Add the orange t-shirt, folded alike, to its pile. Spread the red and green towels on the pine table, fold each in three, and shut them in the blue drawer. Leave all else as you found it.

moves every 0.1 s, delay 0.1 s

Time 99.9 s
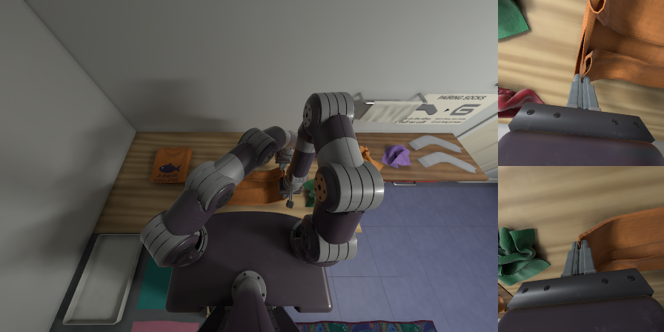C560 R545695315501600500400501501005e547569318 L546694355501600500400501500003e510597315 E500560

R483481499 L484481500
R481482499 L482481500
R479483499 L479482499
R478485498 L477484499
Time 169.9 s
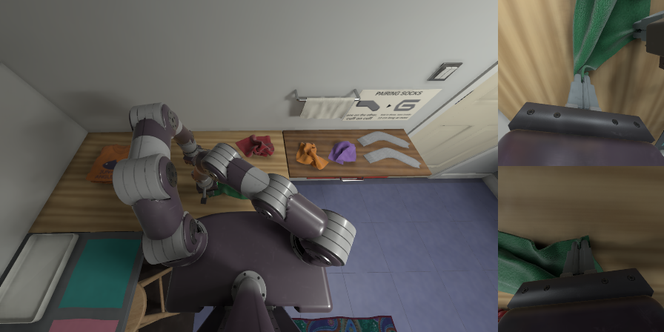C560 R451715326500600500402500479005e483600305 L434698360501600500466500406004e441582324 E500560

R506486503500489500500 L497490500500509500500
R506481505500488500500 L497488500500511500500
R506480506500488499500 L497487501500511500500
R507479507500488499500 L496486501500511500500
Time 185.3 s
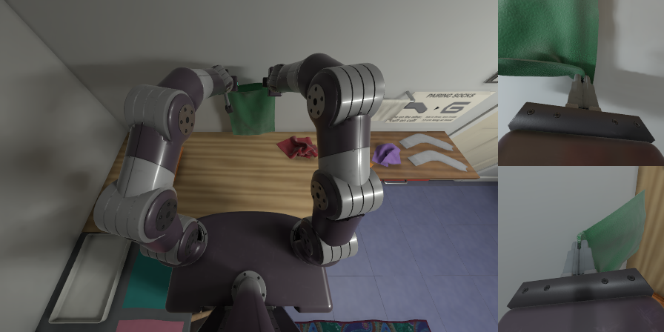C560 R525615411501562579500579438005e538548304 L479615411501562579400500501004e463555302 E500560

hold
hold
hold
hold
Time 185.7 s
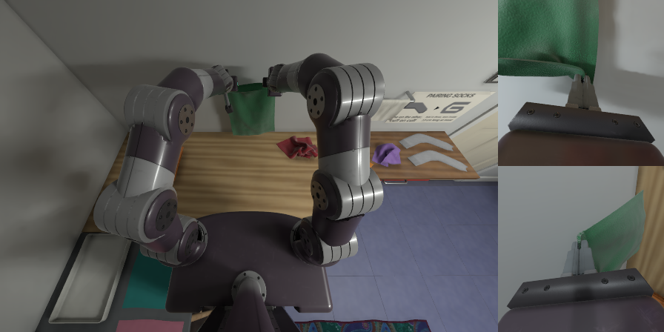C560 R525615411501562579500579438005e538548304 L479615411501562579400500501004e463555302 E500560

hold
hold
R497513497496500500500 L496513497496500500500
R494525496492500500500 L492525496491500500500
R493528496490500500500 L491529496489500500500
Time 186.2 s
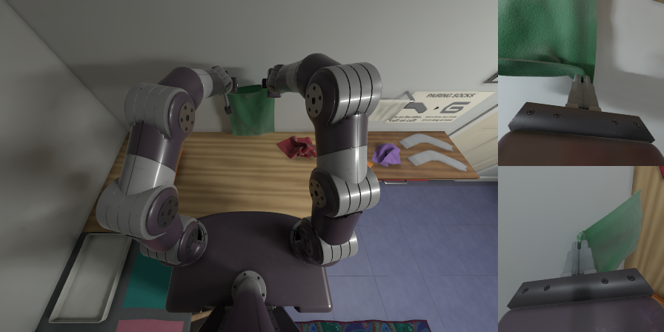C560 R524618410500565576500576435005e537548306 L478618411501565576400500501004e463555304 E500560

R494526495490500500500 L493526494489500500500
R495522493490500500500 L495521492490500501500
R497518490489500500500 L497517490490500501500
R499514486489500500500 L499514487489500500500
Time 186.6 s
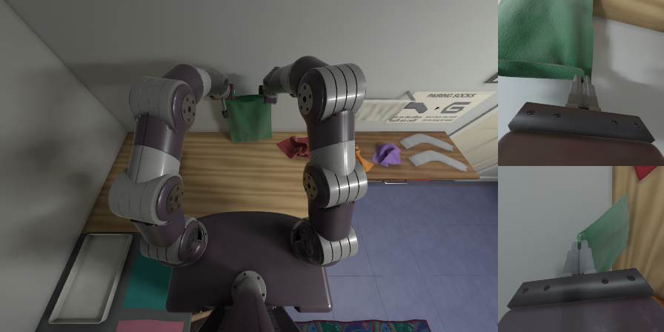C560 R521628408501576565500565424005e536551310 L475629408500576564400500501004e463555308 E500560

R499512483489500500500 L500512484489500500500
R499510478489500500500 L500509479489500500500
R500509474489500500500 L500508474489500500500
R500508472489500500500 L500508471489500500500
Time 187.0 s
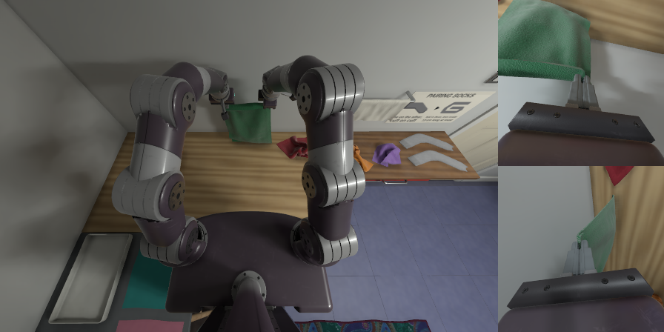C560 R521633400501586552500552414005e535552310 L475633401500586551400500501004e463555309 E500560

R500510471489500500500 L501509471489500500500
R500514471488500500500 L500513471489500500500
R500517472488500501500 L500516472489500500500
R500520473488500501500 L500520472488500500500
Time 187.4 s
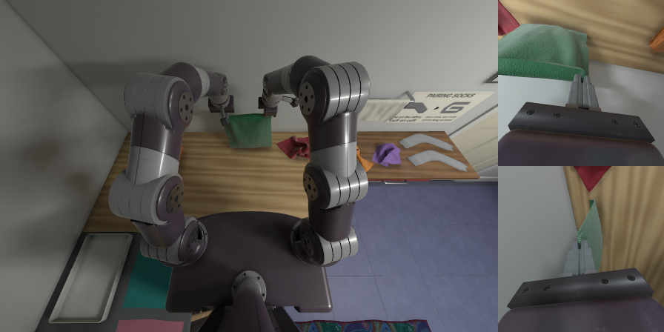C560 R521638388500593537499537407005e535550309 L475638389500593536400500501004e462553307 E500560

R500524471488500501500 L500524471488500499500
R500526470488500501500 L500526471488500499500
R500527470488500500500 L500527470488500500500
R500528471488500500500 L500527470489500500500
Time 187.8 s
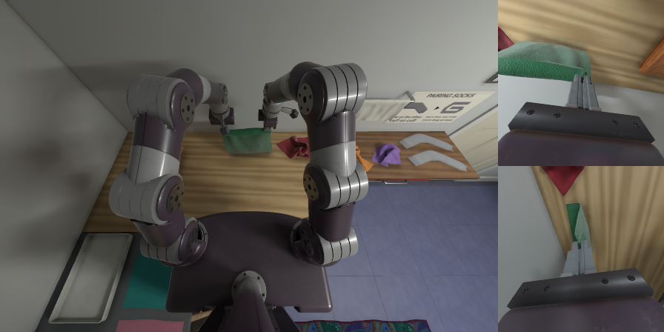C560 R521648376499598520499520402005e535551309 L475649376501598519400501501004e463554308 E500560

R500529470489500501500 L500528470489500500500
R500529471492500501500 L500528470492500500500
R500528472496500500500 L500528471
R500529472498499499500 L500529472498500500500
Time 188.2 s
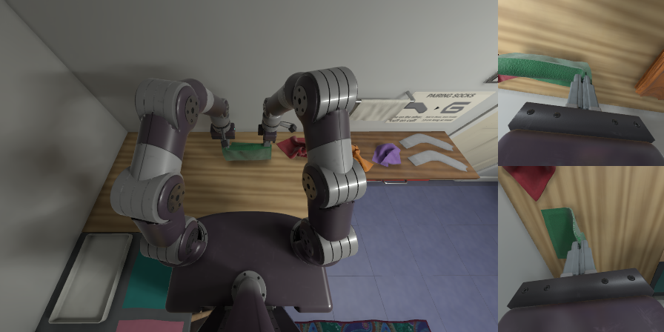C560 R521661363498600506499506400005e534554312 L475661364501600506400501500004e463557310 E500560

R500530472 L500530472
R500531473498500500500 L500530472498501500500
R500531472 L500531472
R500532472498500500500 L500532472498500500500
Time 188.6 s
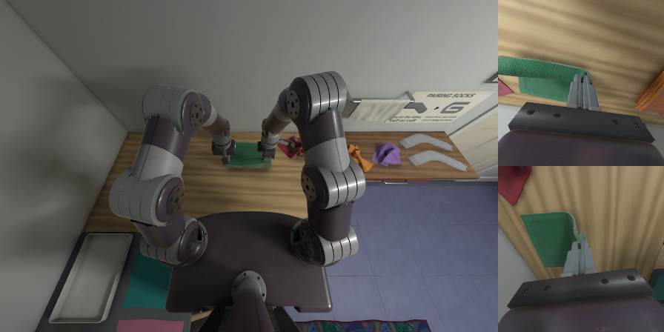C560 R521674352499600504499504400005e532557314 L475674352501600503400501501004e465560311 E500560

R500532472498500499500 L500531472
R500532472498500499500 L500531472498500501500
R500531473 L500531473
R500531473 L500531473500500500500
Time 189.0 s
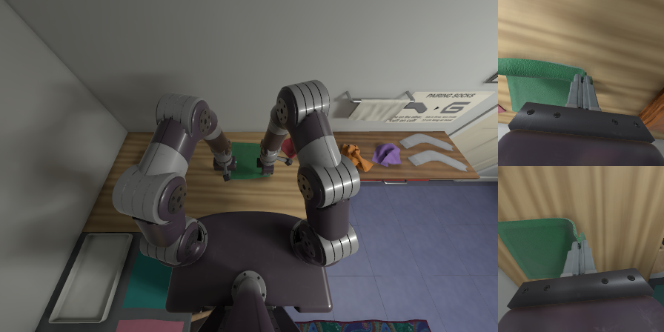C560 R521688339500600501500501400005e528564318 L475688340500600500400500501004e467566313 E500560

R500532473501500501500 L500531473502500499500
R500532472503500502500e489523511 L500531473503500499500
R500531472503500502500e487525511 L500531473504500499500e505523499
R500527475503500501500 L500527475503500499500e507522499
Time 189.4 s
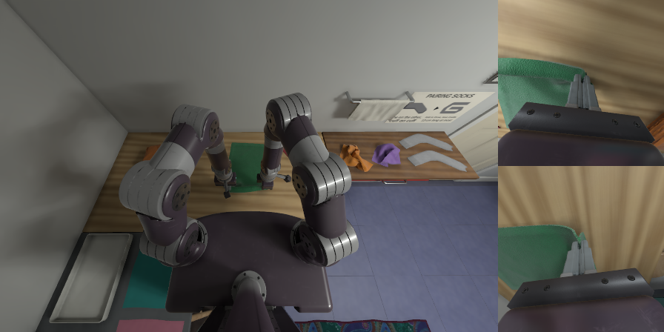C560 R521703328499600504499504400005e523575322 L474703328501600503400501501004e470576315 E500560

R500522478502500501500 L500522478503500499500
R500517481501500501500 L501516482
R500514483 L501513483
R500510487 L500509486
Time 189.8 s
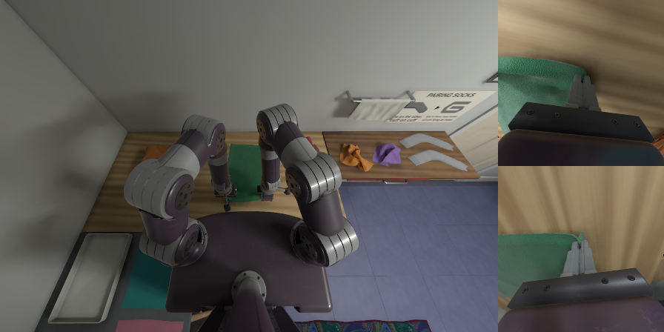C560 R521710319497600506499506400005e518584325 L475711319502600507400502501004e473584315 E500560

R500508488 L500506488
L500503492
R500502497
hold
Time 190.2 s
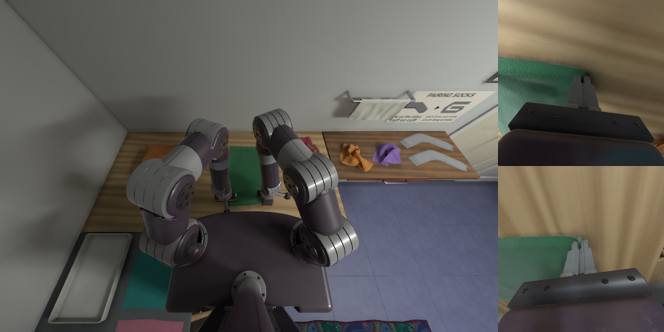C560 R520713315497600506499506400005e516588324 L474712315502600506400502501004e475586315 E500560

hold
R500501494500500500532 L495501500500500500532
R500499490500500500534 L491499499500500500534
R500490493 L493491499
R500481498 L498482499
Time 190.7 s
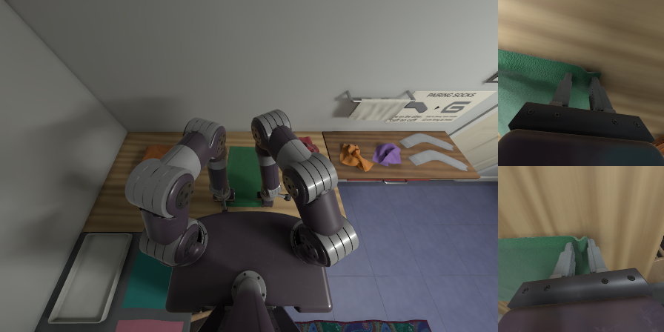C560 R520713313497600506499506400039e515588324 L472712315502600506400502500038e472586315 E500560

R501478500 L500479499
R502479501499501500500 L499480500500500501503
R504481503498507500500 L499481502499500501500
R506482506497513499503 L499482505497500501500
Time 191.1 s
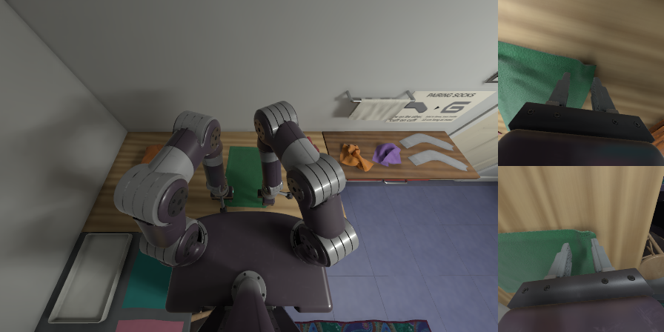C560 R521703313497600506498506400039e517578321 L472703316502600506400502500041e471577312 E500560

R511483509497515499500 L499483510496500501500
R514484513497515499500 L499483514496500501500
R516486514497514499500 L499484516497500501500
R516487515497513499500 L498486516498500500500
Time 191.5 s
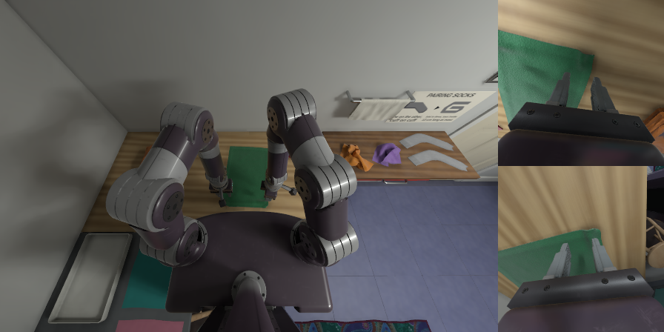C560 R525695317499600502477502403042e525569319 L471695320501600501400501501041e468569310 E500560

R513490512497510499500 L498490513498500500500
R506496505 L499496506e507490528
R501500501 Le511491542
Le511493539
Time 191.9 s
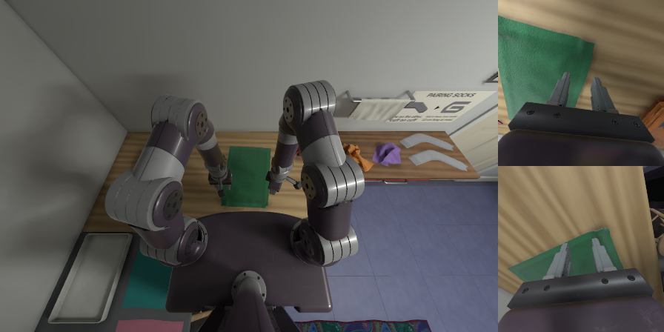C560 R530691322500600498464498407042e532564319 L470690326500600499400500501041e466565311 E500560

R505497504500504499503 L499498504499500501503
R514491513498511499500 L499492513498500501500
R520489518497515499500 L499489519497500501500
R521489520497515499500 L498491520497500501500
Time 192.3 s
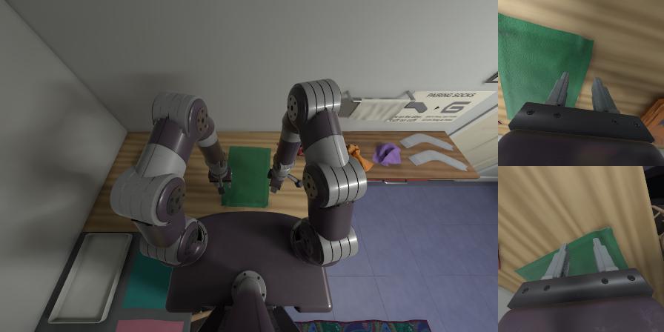C560 R533689325501600497457497410045e535563319 L470688329499600497400499501044e466564312 E500560

R520490519498515499500 L497493517498500500500
R519491518500517499500 L497495515
R518492517501517499500 L497496513501500500500
R518492517501517499500 L497497514
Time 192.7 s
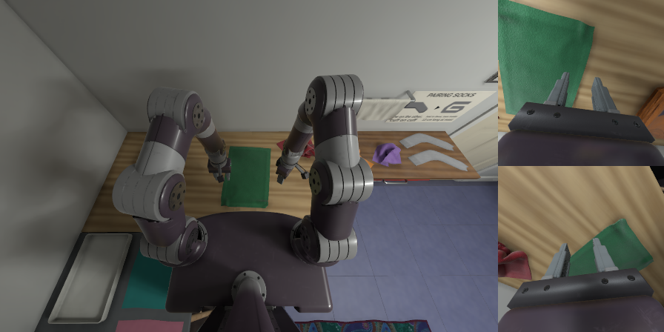C560 R542684334500600494436495424045e543560318 L469685336499600494400499501044e464564313 E500560

R518492518502517499500 L497497514502500500500
R518493518502516499500 L497497513
R519493518502517499500 L496497513502500500500
R519494518502517499500 L496498513
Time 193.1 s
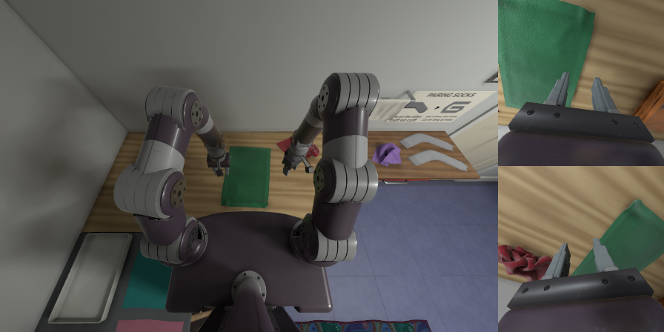C560 R550680342500600496418497443045e549559318 L468683343499600496400499501044e463564315 E500560

R519495518502516500500 L496499512502500500500
R519495518501516500500 L495499511
R519496518501517499500 L495499511502500499500
R519497518502517499500 L495500511502500499500
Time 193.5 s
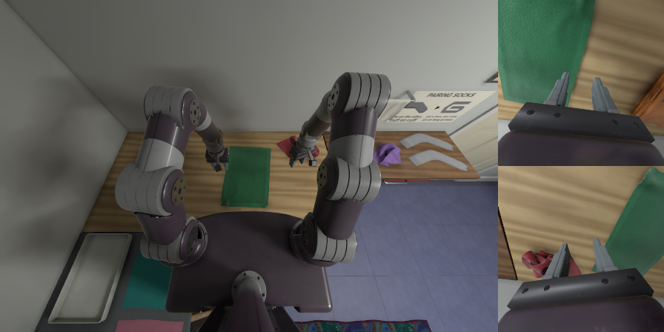C560 R559677351499600498406498465045e555559318 L466682349499600498400499501044e461564316 E500560

R515498514502513499500 L496500508
R507499506501506499500
hold
hold
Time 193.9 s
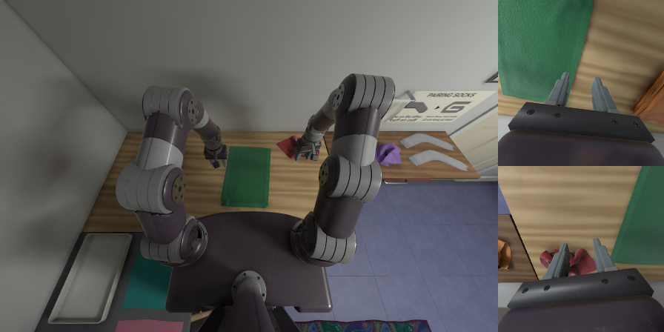C560 R565676356500600499401500483045e558561319 L464681352500600499400500501044e460565317 E500560

hold
hold
R500501500 L500501500
R499501500
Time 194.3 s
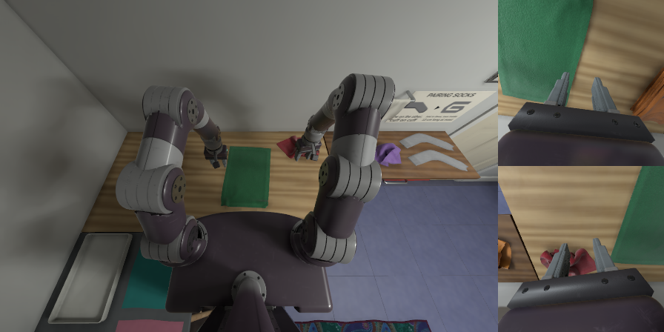C560 R565676356501600500401500483045e558561319 L465681352500600500400500501044e460565317 E500560

hold
hold
hold
B501497500
B503490500
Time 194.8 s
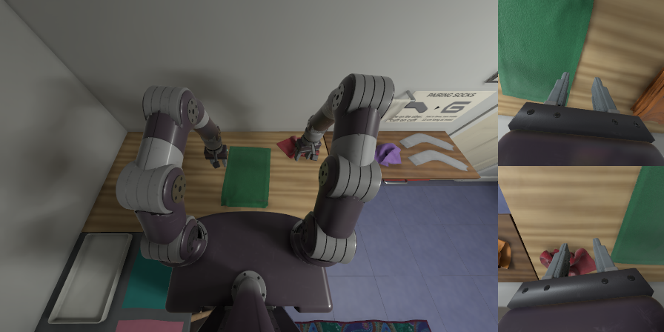C560 R564676357501600500401500483045e558561319 L465681352500600500400500501044e460565317 E500560

B506479500
B509467501
B512457501
B515449501
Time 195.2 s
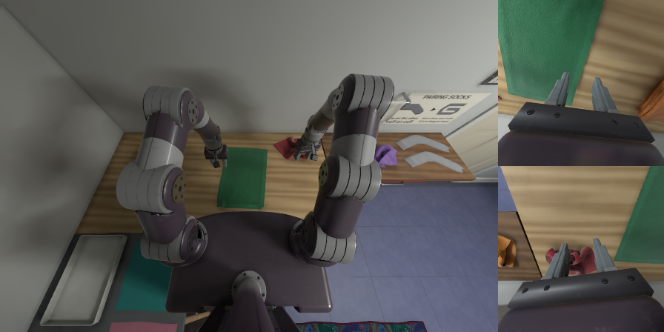C560 R566676357501600500401501483045e560561320 L466682353501600500400501501044e462565318 E500560

B516445501
B517441501
B518439501
B518438501
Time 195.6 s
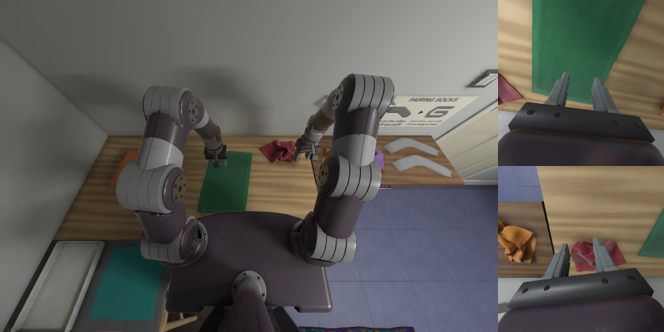C560 R564677357501600500401500483045e558561319 L465682352500600499400500501044e460565317 E500560

B517442500
B515446500
B513453501
B511462501
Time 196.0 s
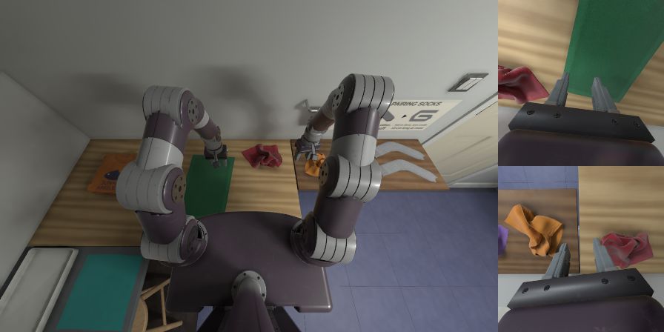C560 R564677357500600500401500483045e557561319 L464681352500600499400500501044e459565317 E500560

B508473500
B505482500
hold
hold
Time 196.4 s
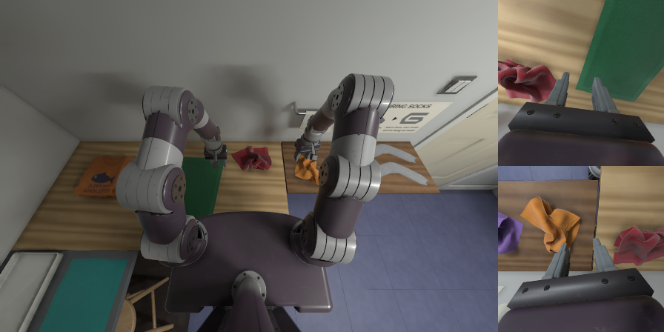C560 R564677356500600499401500483045e556561319 L464682352500600499400500501044e458565317 E500560

hold
hold
hold
hold
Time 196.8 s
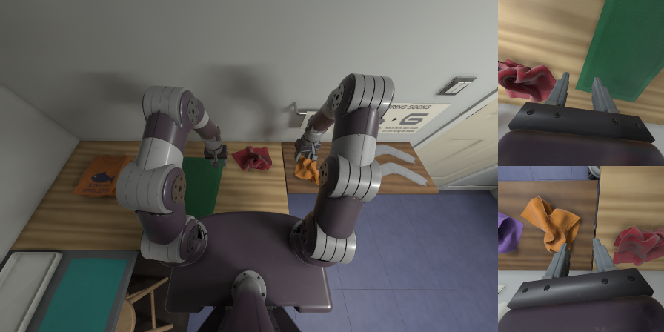C560 R565676357501600500401501483045e559561319 L465682353500600500400500501044e461565317 E500560

hold
hold
R498500499 L499501499
R492502503500501500500 L500501503
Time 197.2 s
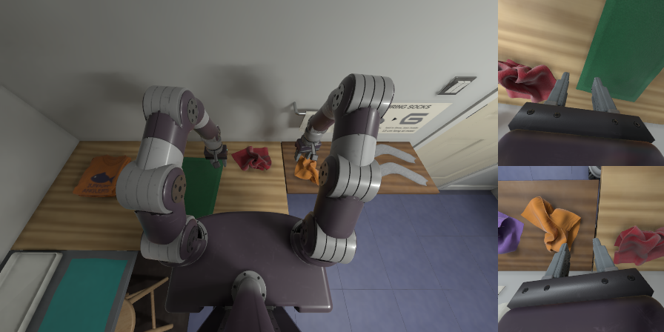C560 R564676357500600500401500483045e558561319 L465681352500600500400500501044e460565317 E500560

R485504507500502500500 L501502507
R476506510500504500500 L501503511
R468507514500505500500 L501503513
R465508515500505501500 L502503515
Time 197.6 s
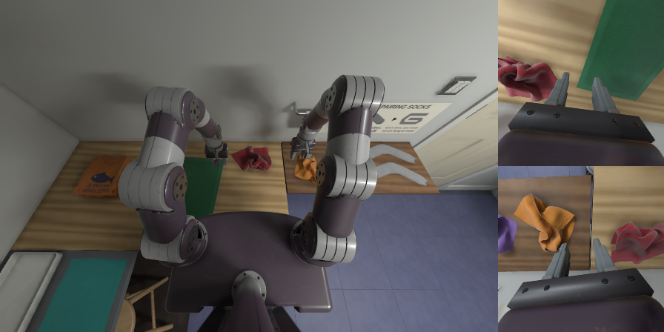C560 R558678360501600499401501487045e554563321 L465682356500600499400500501044e460567319 E500560

R465508515501505501500 L502503515
R466508514501505501500 L502503516
R467507514501505501500 L502503515
R470507513500505501500 L502503513501501500500
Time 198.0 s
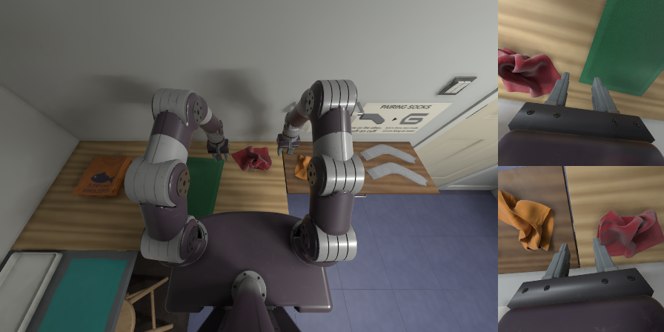C560 R543681367501600499400500494045e545568325 L466683363500600499400500501044e461570322 E500560

R474506511500504500500 L502502511
R481504508501503500500 L501501508
R488503505501502501500 L501501504
R495502502 L501501502
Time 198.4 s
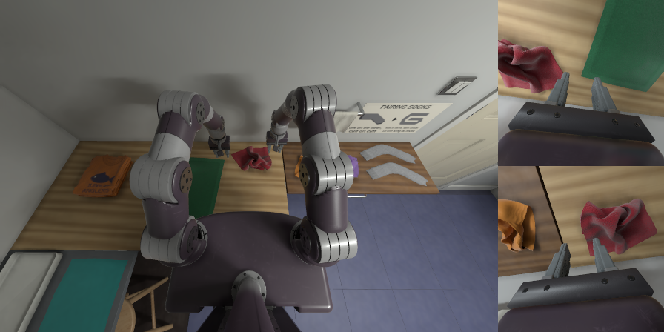C560 R532683372501600499400501501045e538573328 L467684368500600500400500502044e461573324 E500560

hold
hold
hold
hold
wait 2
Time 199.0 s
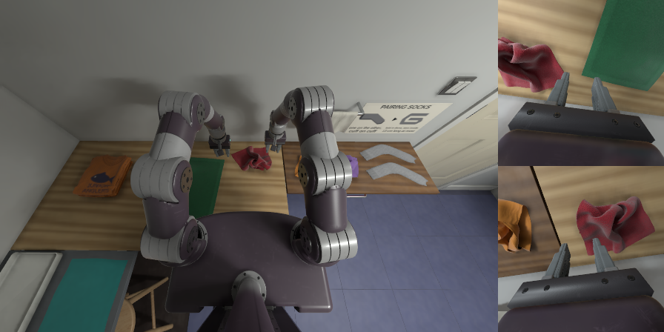C560 R531684373500600500400500501045e538573328 L467684369500600500400500502044e461573325 E500560

hold
R503499495 L507507508500493500500
R505498491 L513513517500486500500
R506499489 L515516519500484500500
R506499488 L514517518500484500500
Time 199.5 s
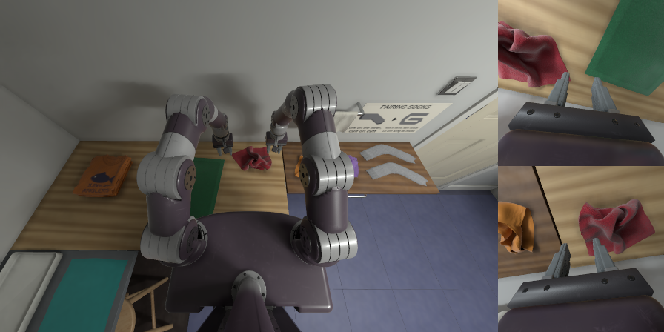C560 R532683370500600500400500501045e538572327 L471688374500600499401500488044e463578327 E500560

R506497488 L513517517501484500500
R505497487 L512518515501484500500
R505498486 L511518514501484500500
R506498485 L510519513501485500500
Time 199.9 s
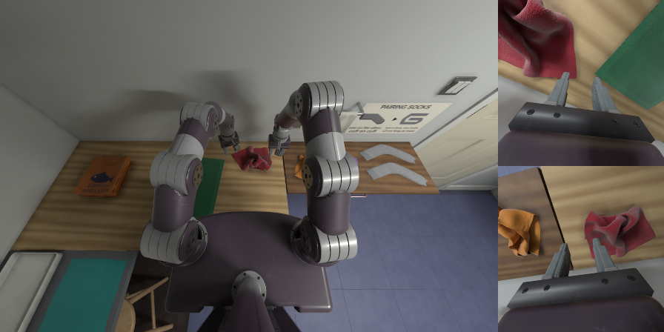C560 R535682365500600500400500501045e540568325 L476695381500600499407500464044e466588332 E500560

R506497484 L510520511501488500500
R506496482 L509522510501491500500
R505497482 L507521508501493500500
R505497483 L505521506501494500500
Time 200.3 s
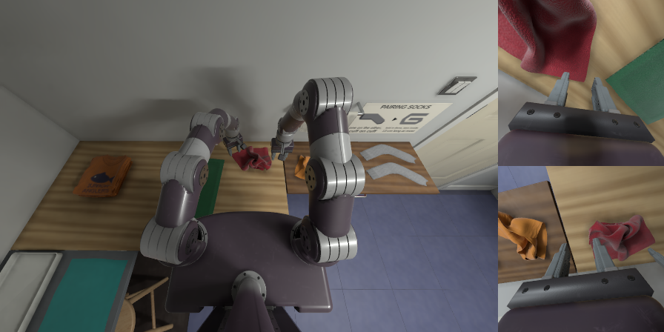C560 R537680358500600500400500501045e541564322 L480704386500600499414499449044e469600335 E500560

R504497487 L503519503
R502498490 L501517501501499500500
R501499493 L500515500
R501499495 L499513499
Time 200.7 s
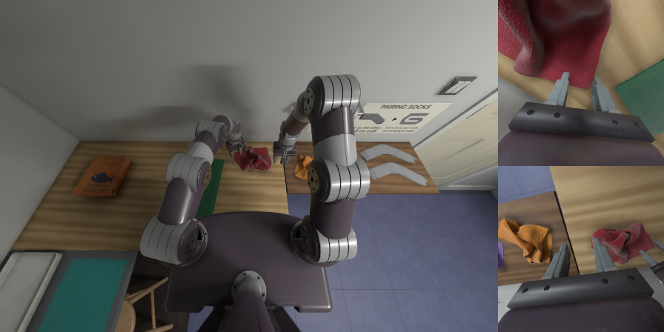C560 R539679353500600500400500501045e542561319 L482712387499600500416499445044e470609336 E500560

L499508499
L500503499500500500497
hold
hold
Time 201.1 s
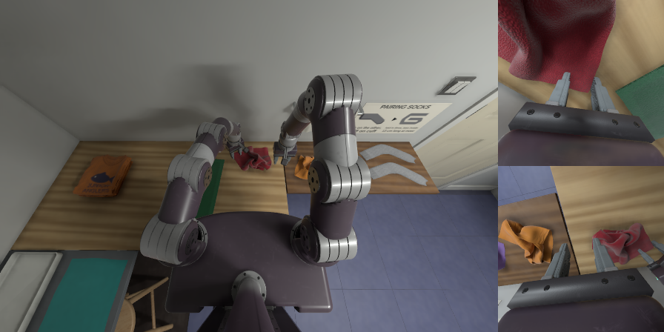C560 R539679353500600500400500501045e542560319 L482714388500600500416500445041e470611337 E500560

hold
hold
L500499499
L502496501
L504497503
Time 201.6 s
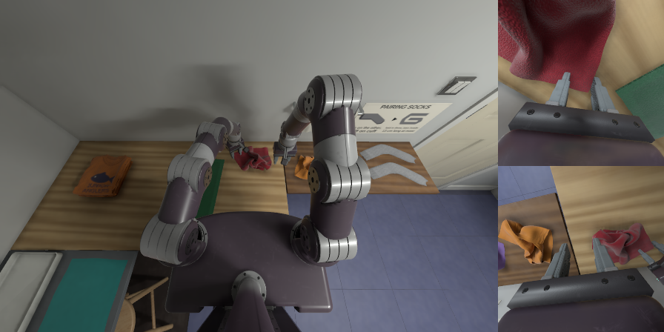C560 R539679353500600500400500501045e542561319 L482713388500600500416500445041e470611337 E500560

L504500503
L503504502
L501506500
L499505499
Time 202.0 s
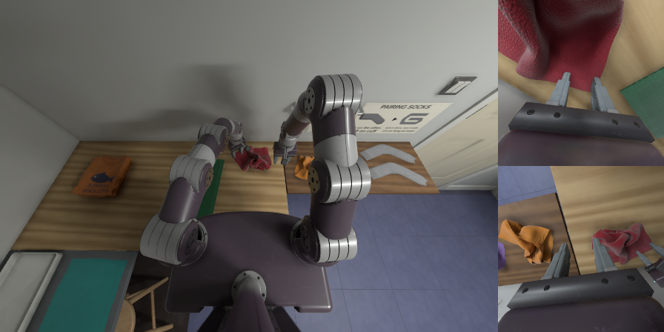C560 R539679352500600500400500501045e542560319 L483714389499600500416499445041e471613337 E500560

hold
hold
L499503499500500500494
hold
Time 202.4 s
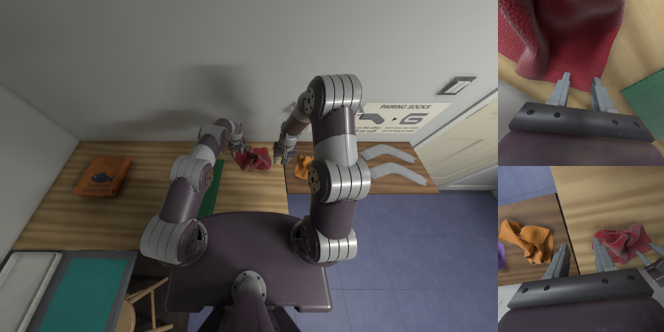C560 R539679353500600500400500501045e542561319 L483714389500600500416500445041e471614337 E500560

hold
hold
L499503498500500500493
hold
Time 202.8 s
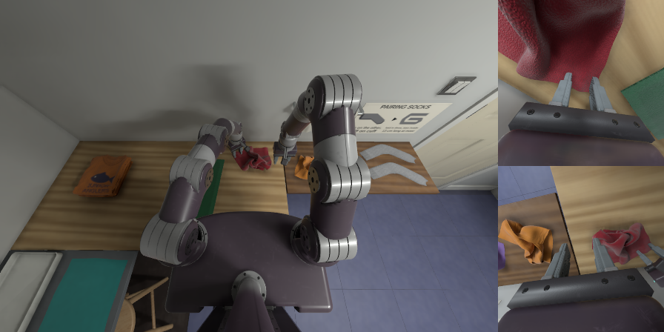C560 R539679353500600500400500501045e542561319 L483714390500600500416500445028e471614337 E500560

hold
L499503498500500500493
hold
hold
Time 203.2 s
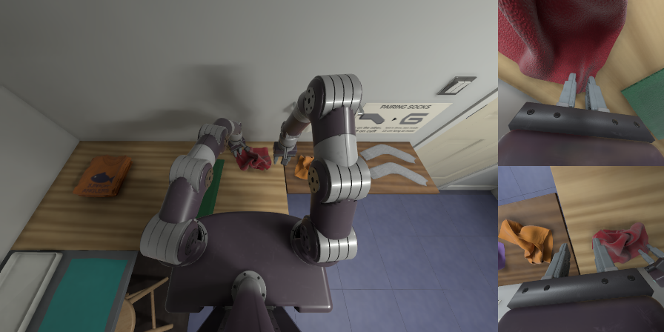C560 R539679353500600500400500501045e542561319 L483714389500600500416500445021e471613337 E500560

L499503498499500500493
hold
L499503498500500500497
hold
